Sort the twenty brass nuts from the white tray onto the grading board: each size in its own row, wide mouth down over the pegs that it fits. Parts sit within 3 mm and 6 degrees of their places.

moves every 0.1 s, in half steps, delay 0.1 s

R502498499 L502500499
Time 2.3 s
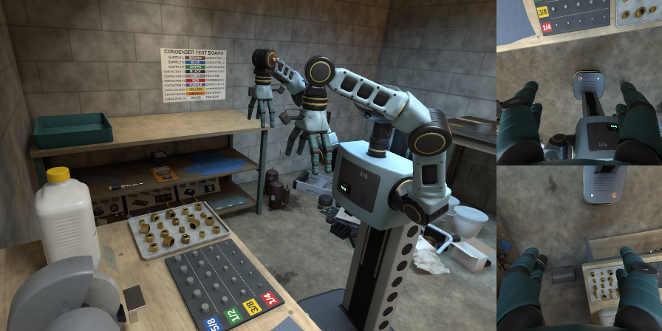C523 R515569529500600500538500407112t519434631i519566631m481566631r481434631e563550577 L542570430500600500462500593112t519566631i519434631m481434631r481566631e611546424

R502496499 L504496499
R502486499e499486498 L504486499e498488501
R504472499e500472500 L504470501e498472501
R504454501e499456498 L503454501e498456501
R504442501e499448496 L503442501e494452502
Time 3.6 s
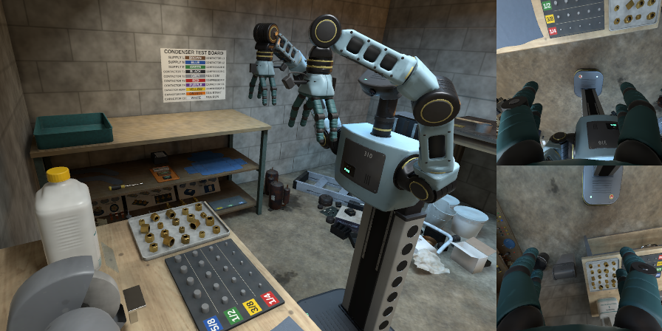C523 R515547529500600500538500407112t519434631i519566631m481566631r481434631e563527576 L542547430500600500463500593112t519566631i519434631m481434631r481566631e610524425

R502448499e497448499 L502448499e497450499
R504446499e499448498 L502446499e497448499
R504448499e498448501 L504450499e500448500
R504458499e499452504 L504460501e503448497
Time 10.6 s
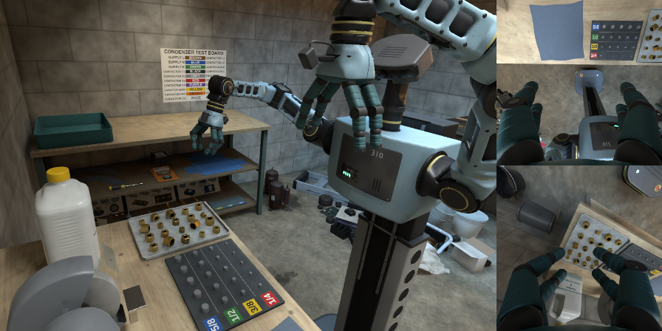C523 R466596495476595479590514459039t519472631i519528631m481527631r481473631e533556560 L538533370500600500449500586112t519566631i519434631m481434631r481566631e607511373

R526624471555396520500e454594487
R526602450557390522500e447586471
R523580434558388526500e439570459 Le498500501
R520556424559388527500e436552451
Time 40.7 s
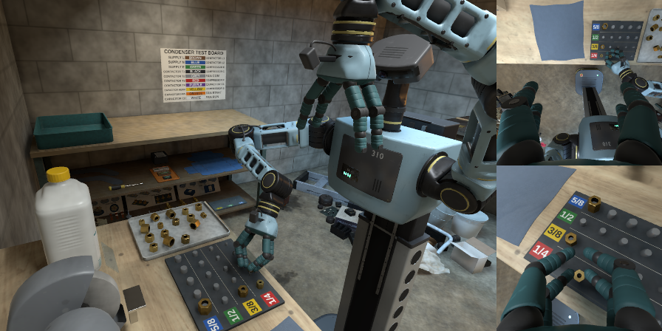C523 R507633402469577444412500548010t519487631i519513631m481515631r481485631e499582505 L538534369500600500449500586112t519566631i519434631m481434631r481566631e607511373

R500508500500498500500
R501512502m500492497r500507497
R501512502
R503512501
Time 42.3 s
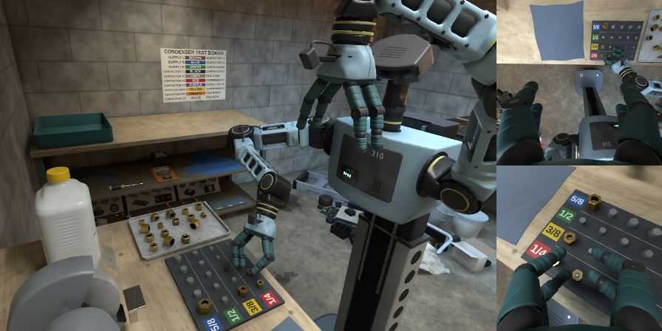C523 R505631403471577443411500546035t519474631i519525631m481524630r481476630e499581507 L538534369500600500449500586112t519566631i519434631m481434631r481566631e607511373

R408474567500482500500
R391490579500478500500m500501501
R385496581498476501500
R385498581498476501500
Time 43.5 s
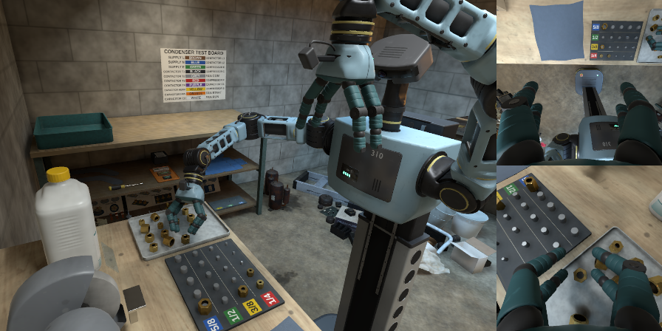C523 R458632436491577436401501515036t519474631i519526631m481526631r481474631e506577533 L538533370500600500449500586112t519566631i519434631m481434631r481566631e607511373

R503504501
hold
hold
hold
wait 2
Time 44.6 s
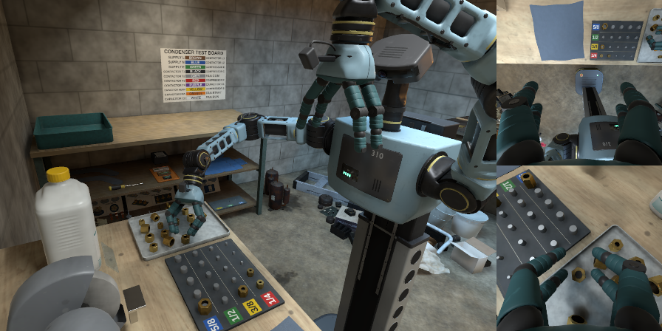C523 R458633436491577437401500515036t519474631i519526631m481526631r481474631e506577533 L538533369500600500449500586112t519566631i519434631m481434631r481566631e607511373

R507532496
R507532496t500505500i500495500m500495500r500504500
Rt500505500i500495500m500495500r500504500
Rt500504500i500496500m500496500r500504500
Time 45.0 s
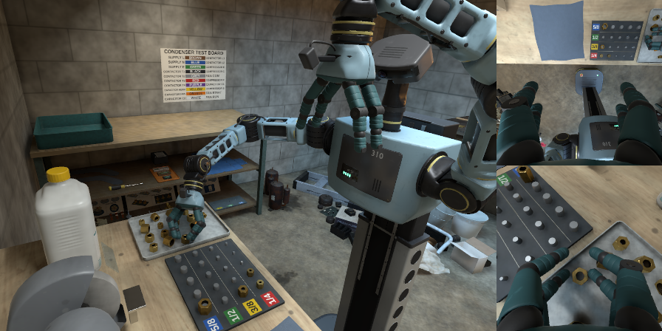C523 R459637435491577437401501515025t519479631i519521631m481521631r481478631e506579532 L538533369500600500448500586112t519566631i519434631m481434631r481566631e607511373

Rt500501500i500499500m500499500r500501500
Rt500505498i500491497m500490497r500508498
R502494499t500510496i500484494m500483493r500516494
R502472499t500513495i500480492m500479491r500520492
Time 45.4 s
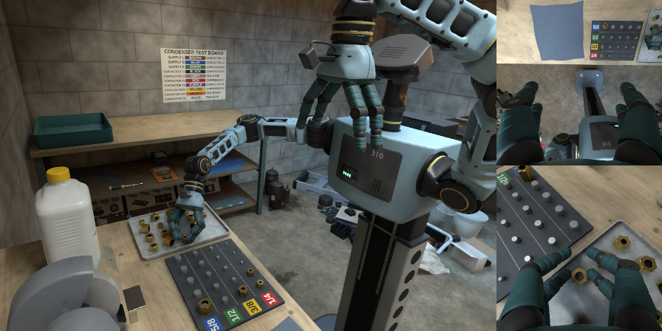C523 R459637435491577437401500515012t519485629i519513629m481517631r481481631e506579532 L538533369500600500449500586112t519566631i519434631m481434631r481566631e607511373

R506448492500502500500t500508497i500487495m500482493r500518493
R525442461500508500500t500493503i500511504m500501501r500501501
R549452424500516500500t500491504
R567472395500522500500m500501501r500502501
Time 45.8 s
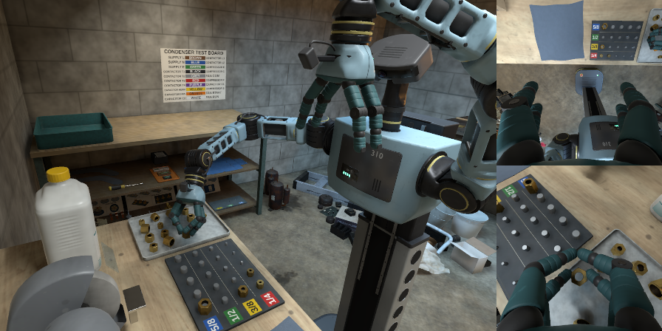C523 R462629430488577437402501519009t519486630i519511629m481518631r481480631e505576531 L538533370500600500449500586112t519566631i519434631m481434631r481566631e607511373

R574486382500524500500e471484427
R575494380500526500500r500503500e472490410 Le496500499
R575496380500526500500r500503499e474494399
R575496380498526501500m500498499r500503499e480500391
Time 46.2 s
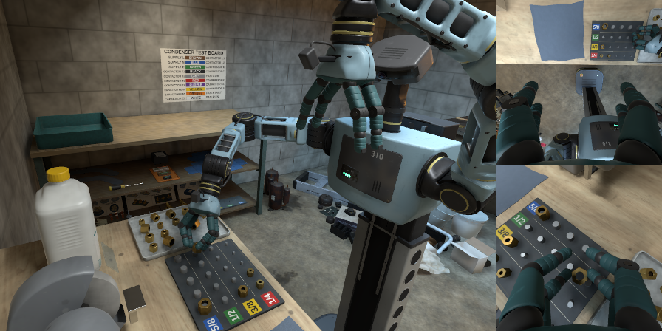C523 R474628409479577440406501534019t519483631i519517631m481519632r481481632e500574517 L538533369500600500449500586112t519566631i519434631m481434631r481566631e607511373

R578498381498526501500m500497499r500504499
R576500382499526503500
R573502385499526503500m500496499
R562516403500522500500r500503499
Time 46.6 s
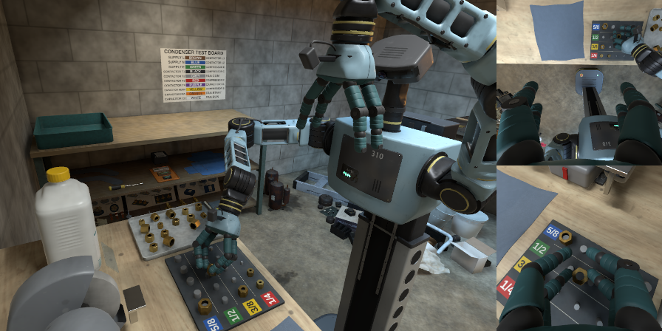C523 R484628391471577443411500546019t519482631i519517631m481519632r481482632e498575501 L538533369500600500449500586112t519566631i519434631m481434631r481566631e607512373

R547526430500516500500
R526526464m500495499r500504498
R511514488498504501500
hold
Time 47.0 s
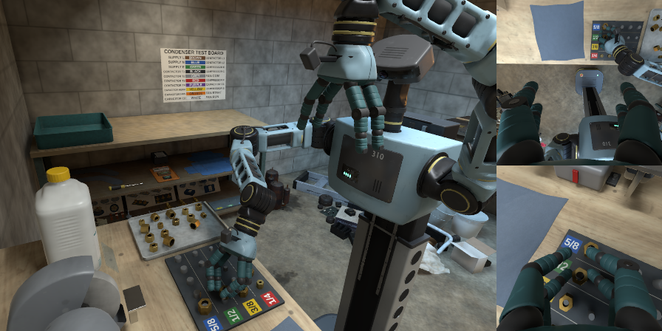C523 R492632379466577446416500554019t519482631i519517631m481519632r481482631e501578484 L538534369500600500449500586112t519566631i519434631m481434631r481566631e607512373

Rm500495498
hold
Rm500494498
hold
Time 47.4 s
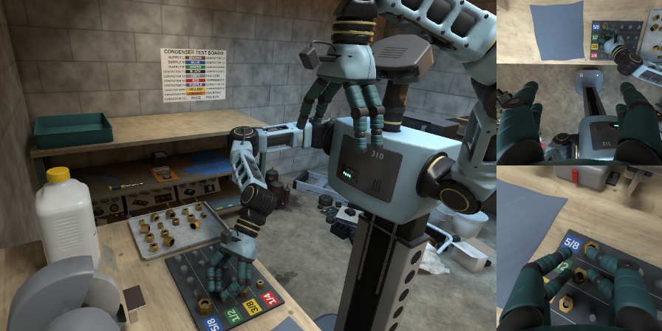C523 R492632379466577446416500554019t519482631i519517631m481518631r481481631e501578484 L538533369500600500449500586112t519566631i519434631m481434631r481566631e607512373

Rr500505498
R501500504
hold
Rm500494498r500506498
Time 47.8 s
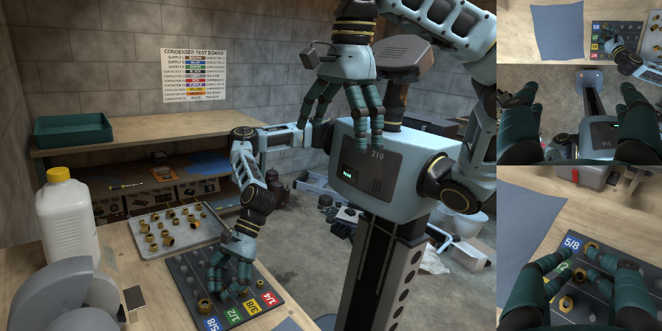C523 R492632379466577446416500554019t519482631i519517631m481518631r481482631e501578484 L538534369500600500448500586112t519566631i519434631m481434631r481566631e607512373

Rr500506499
hold
hold
Rm500494498
Rr500507498
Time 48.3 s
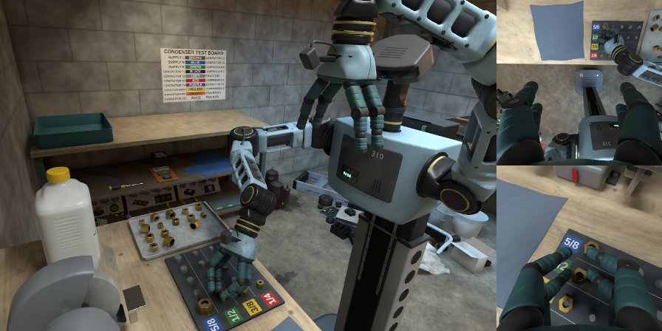C523 R492632379466577446416500554019t519482631i519517631m481518631r481481631e501578484 L538534369500600500449500586112t519566631i519434631m481434631r481566631e607512373

R500500500500502500500m500493498
R499502496500504500500
R499506496
R499510498r500508498
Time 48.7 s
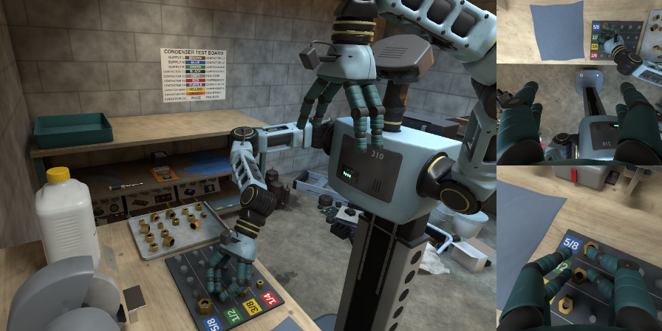C523 R491633379465577446417501555019t519482631i519517631m481518631r481481631e501579483 L538533369500600500449500586112t519566631i519434631m481434631r481566631e607512373

R501512502
R501512502
R503512501r500508497
R503512501
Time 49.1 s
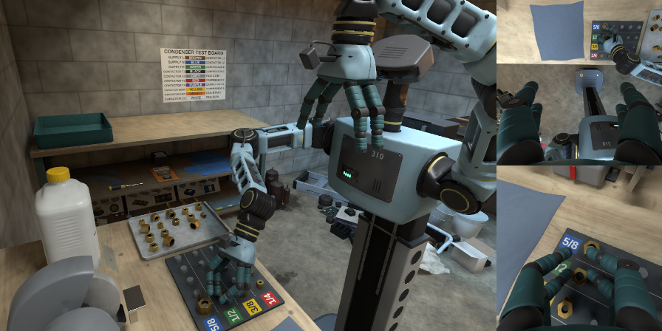C523 R491635378465577446417501555019t519482631i519517631m481518631r481482632e501579483 L538533369500600500449500586112t519566631i519434631m481434631r481566631e607512373

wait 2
Rm500492498
hold
Rr500508497
Rt500494500i500506500m500498499r500502498
Rt500491500i500509500m500502499r500498498
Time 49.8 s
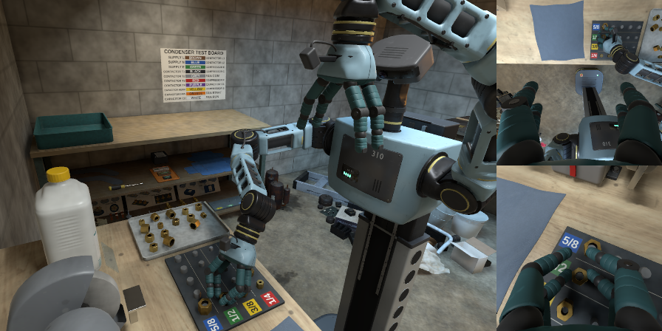C523 R491636378465577446417500555019t519482631i519517631m481518631r481482631e501580483 L538534369500600500449500586112t519566631i519434631m481434631r481566631e607512373

R501494502m500504499r500497499
R501474502t500496500m500505499r500496499
R495452506m500505500r500495500
R470452531500492500500m500505500r500495501
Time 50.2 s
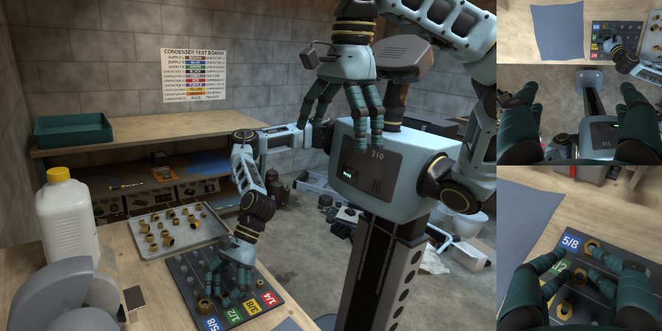C523 R491634379465577447417500555035t519474631i519526631m481522630r481479630e501579483 L538534369500600500449500586112t519566631i519434631m481434631r481566631e607512373

R439464559500484500500m500503501
R413482584500480500500
R402492594500478500500
R399496597500476500500
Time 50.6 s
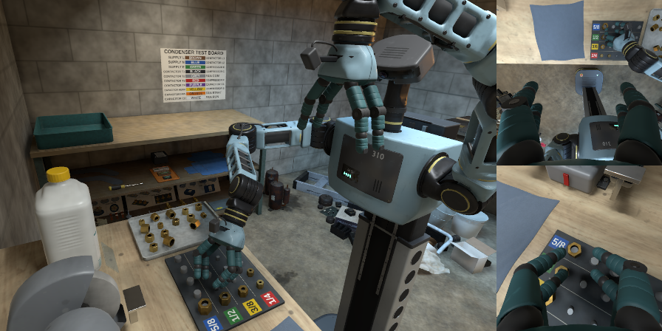C523 R481628388470577444412500548036t519474631i519526631m481526631r481475631e498576498 L538534369500600500449500586112t519566631i519434631m481434631r481566631e607512373

R398498595500476500500e501494584
R400498595500476500500e506500572
R402498594500476500500e506504559 Le496500499
R402500596500476500500e509514548
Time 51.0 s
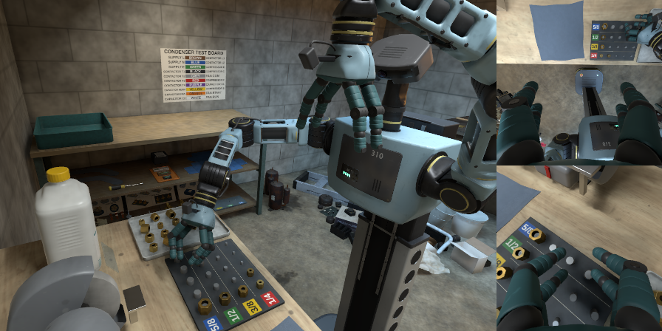C523 R463628405478577440406501535036t519474631i519526631m481526631r481475631e499576511 L538533369500600500449500586112t519566631i519434631m481434631r481566631e608511373

R400500595500476500500e508518531
R400500595500476500500e504516513
R402500594501476502500
R409500590501476502500
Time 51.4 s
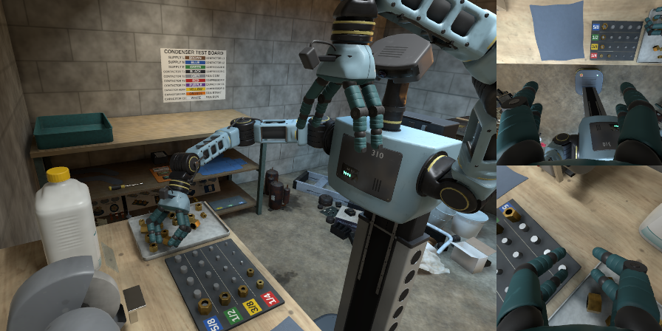C523 R445629422487577437402501521036t519474631i519526631m481526631r481475631e500578516 L538533369500600500448500586112t519566631i519434631m481434631r481566631e607511373

R417504581501478502500
R441518559501484502500
R469530533
R491528511
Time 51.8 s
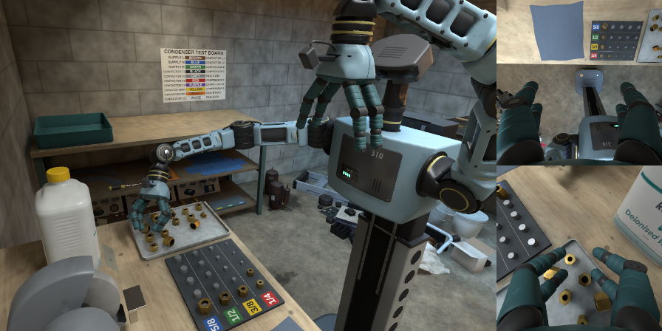C523 R432630435495577436400501509036t519474631i519526631m481526631r481475631e499581510 L538533370500600500449500586112t519566631i519434631m481434631r481566631e607511373

R499514503501500502500
hold
hold
hold
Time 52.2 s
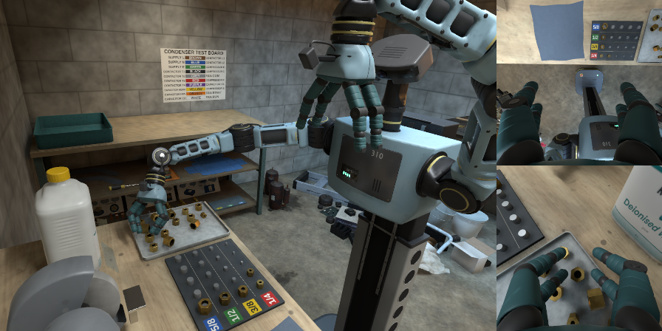C523 R430633435495577436400500508036t519474631i519526631m481526631r481475631e499582509 L538533369500600500449500586112t519566631i519434631m481434631r481566631e607511373

hold
hold
R506496498
hold
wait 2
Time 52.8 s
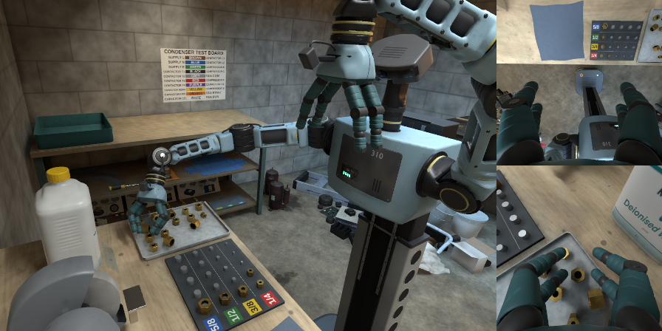C523 R431633435495577436400500509036t519474631i519526631m481526631r481475631e499582510 L538533369500600500449500586112t519566631i519434631m481434631r481566631e607511373

R506516498500502500500t500505500i500496500m500495500r500504500
R508532498
R508532498t500505500i500496500m500495500
R506516500t500505500i500496500m500495500r500504500
Ri500496500m500496500r500504500
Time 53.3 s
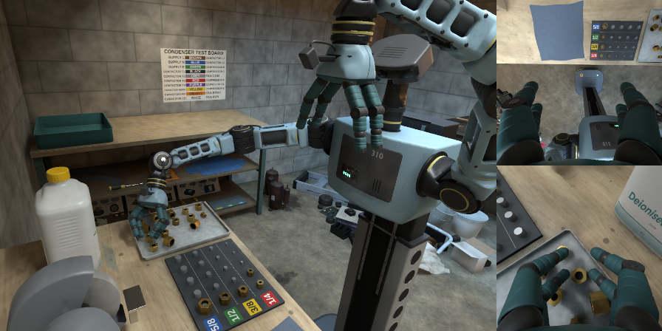C523 R431637435494577436400500509027t519479631i519523631m481521631r481478631e500584509 L538533369500600500448500586112t519566631i519434631m481434631r481566631e607511373

Ri500496500
Rt500502500m500496499
R504494499t500506498i500492498m500490497r500508498
R502470499t500510496i500487495m500484494r500514495
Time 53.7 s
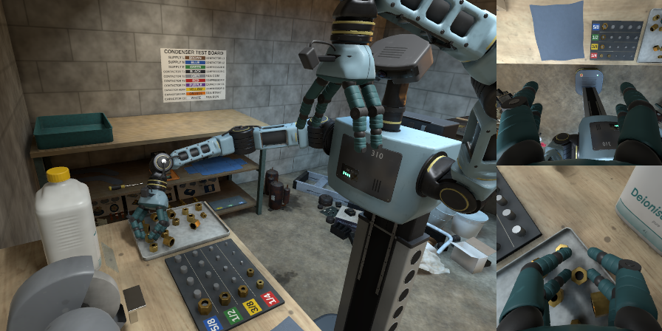C523 R431638435494577436400500509020t519483631i519519631m481519631r481481631e500584510 L538533369500600500449500586112t519566631i519434631m481434631r481566631e607511373

R507446496500502500500t500499500i500499500m500499500r500502500
R534440475500508500500
R567452447500514500500r500502500
R594472426500518500500i500504502r500503500
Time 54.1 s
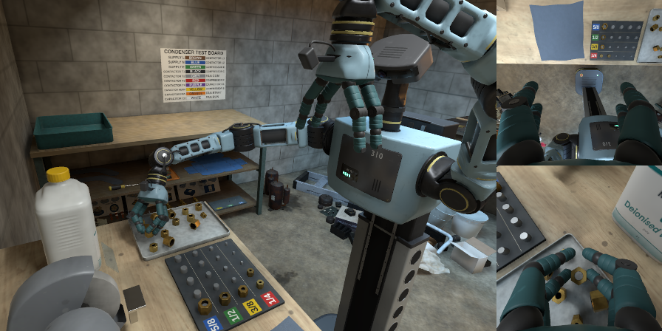C523 R434630433492577436401500512014t519484630i519515630m481518631r481481631e500580514 L538533369500600500449500586112t519566631i519434631m481434631r481566631e607511373

R606486416500520500500r500504500
R609496413499520498500e499478503
R608498411499522498500m500498499
R608498411497522499500r500504499
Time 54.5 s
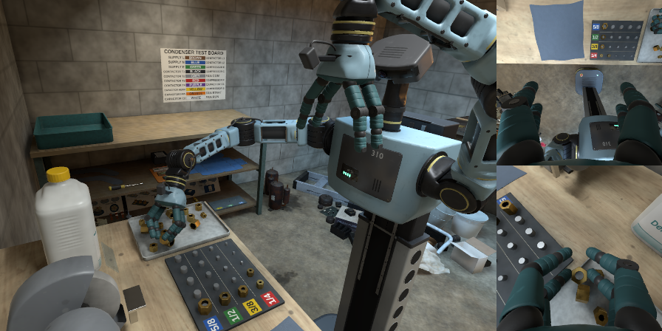C523 R449628420485577438403500523018t519483631i519517631m481519632r481481632e500578517 L538533369500600500448500586112t519566631i519434631m481434631r481566631e607511373

R611498412498522501500m500497499
R611496412500520500500
R607496414499522498500m500496499
R602500417499522498500
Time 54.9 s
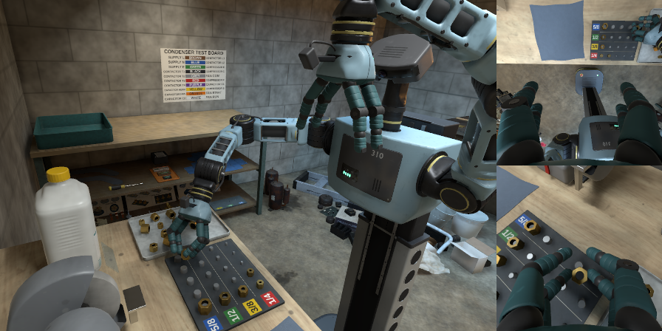C523 R469628403476577441407500537019t519483631i519518631m481519631r481482632e499574508 L538533369500600500449500586112t519566631i519434631m481434631r481566631e607511373

R593504424498520501500m500495499
R574516441500514500500
R551526461500510500500r500504498
R526522483m500495498
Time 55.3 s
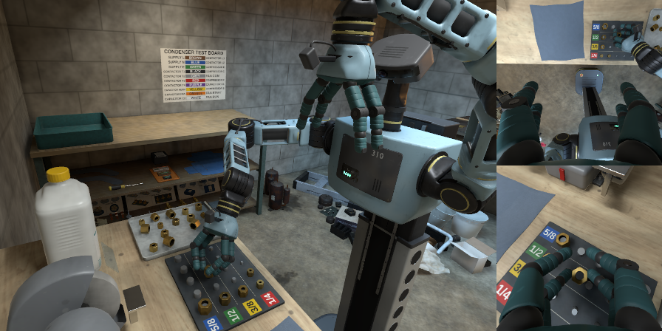C523 R484629390470577444412500547019t519483631i519518631m481519632r481482632e499576496 L538534369500600500449500586112t519566631i519434631m481434631r481566631e607511373

R511512494
R503502501m500494498
Rr500505498
hold
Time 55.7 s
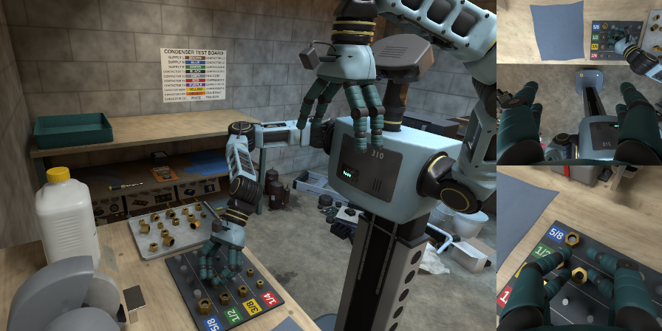C523 R486632389469577444412500548019t519483631i519518631m481518631r481482631e499577495 L538533369500600500449500586112t519566631i519434631m481434631r481566631e607511373

hold
hold
Rr500506499
R499500504m500494498
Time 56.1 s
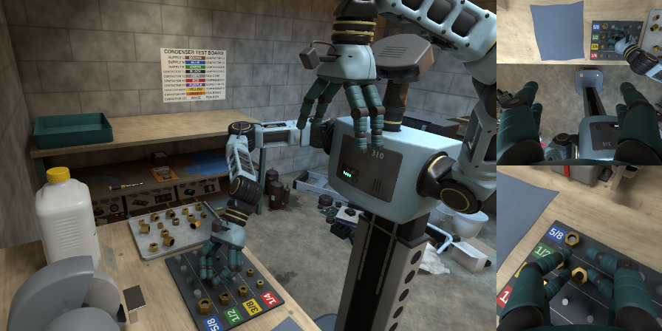C523 R486632389469577444412500548019t519483631i519518631m481518631r481482631e499577495 L538534369500600500448500586112t519566631i519434631m481434631r481566631e607511373

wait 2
Rm500493498
hold
Rr500507498
R502500499500498500500
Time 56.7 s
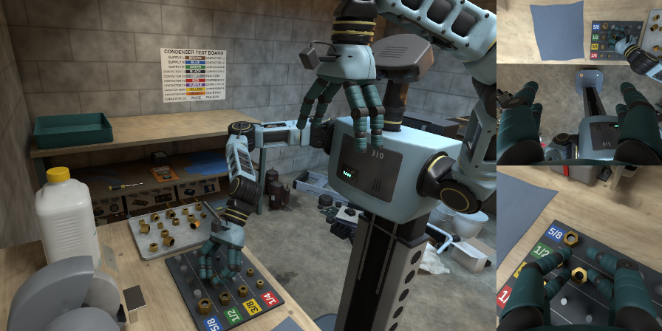C523 R485632389469577444412500548019t519483631i519518631m481518631r481482631e499577496 L538533369500600500448500586112t519566631i519434631m481434631r481566631e607511373

R501502497500496500500
R501504497500494500500
R502508499
R503510501
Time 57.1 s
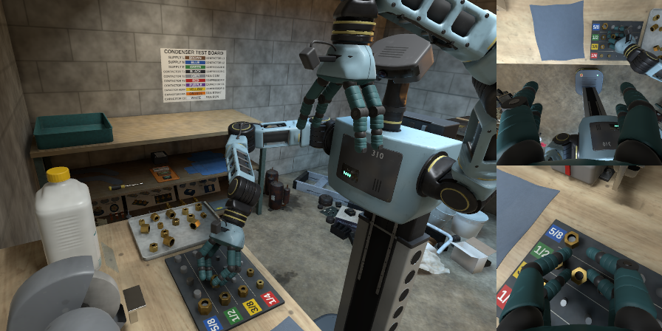C523 R485633389471577443411500546019t519483631i519518631m481518631r481482631e499577495 L538534369500600500448500586112t519566631i519434631m481434631r481566631e607511373

R503514501
R503514501m500493499r500508498
R503514501r500508497
hold
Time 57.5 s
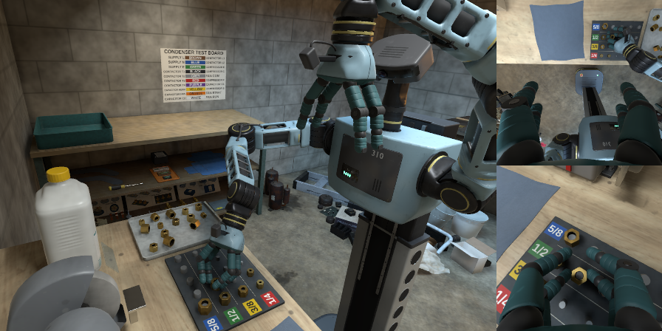C523 R486635389471577443411500545019t519483631i519518631m481518631r481482631e499578495 L538533369500600500449500586112t519566631i519434631m481434631r481566631e607511373

Rm500492498
hold
hold
Rt500492500i500507500m500499498r500499498
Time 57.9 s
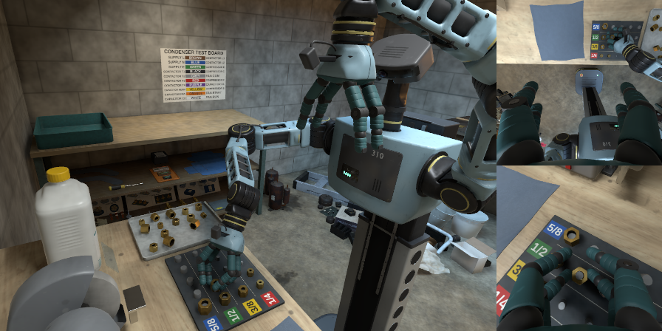C523 R486636389471577443411500545019t519483631i519518631m481518632r481482631e499579495 L538533369500600500449500586112t519566631i519434631m481434631r481566631e607511373

R501494502m500501498r500498498
R501474502m500502498r500497499
R495452506m500503498r500497499
R468450525498508501500m500504499r500496500e496472520
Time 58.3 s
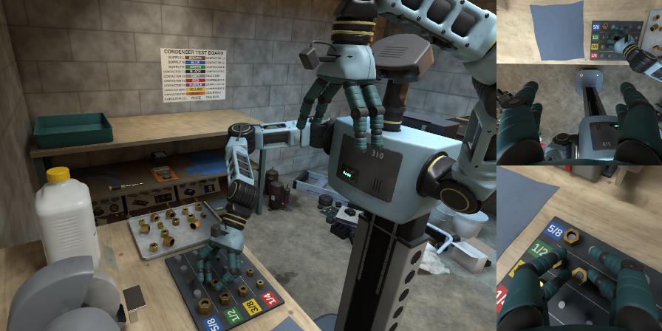C523 R485633389471577443411500545033t519475631i519524631m481520630r481479630e499577496 L538534369500600500449500586112t519566631i519434631m481434631r481566631e607511373

R436464550500516500500i500501500m500505501r500496501
R409482569500522500500
R397494579500524500500
R391498581500524500500r500499501
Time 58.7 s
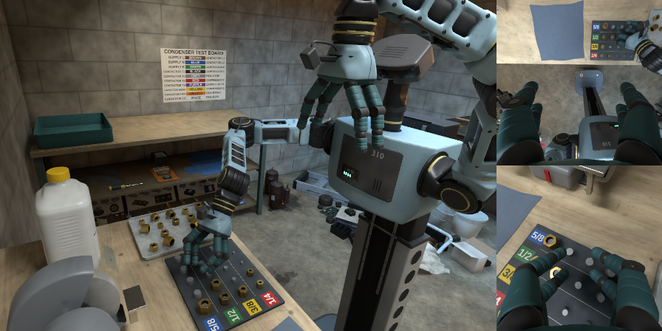C523 R474628397466577446415500553034t519475631i519525631m481524631r481476630e498574501 L538533369500600500448500586112t519566631i519434631m481434631r481566631e607511373

R393500580500526500500
R393498580501526502500
R395498579501526502500
R394500582501526502500
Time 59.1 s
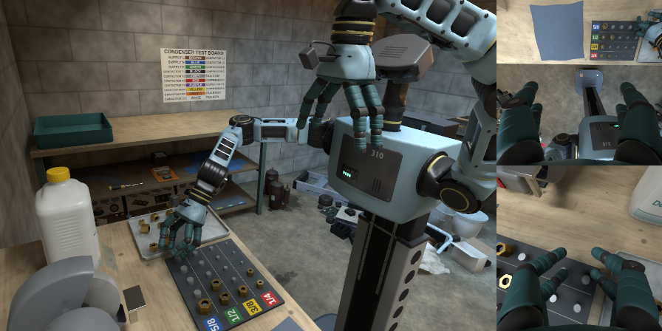C523 R452628413457577452426501567034t519475631i519525631m481525631r481475631e499575512 L538533369500600500448500586112t519566631i519434631m481434631r481566631e607511373

R399504578500524500500e500498515
R419520563500520500500 Le496502499
R446532542501514502500
R474528523
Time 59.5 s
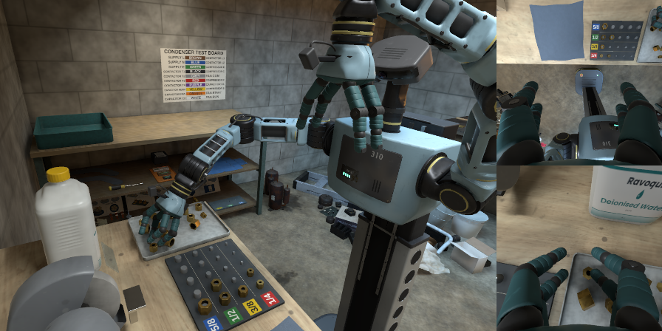C523 R437631424452577458434501575034t519475631i519525631m481525631r481475631e499574514 L538533370500600500449500586112t519566631i519434631m481434631r481566631e607511373

R492516509
hold
hold
hold
hold
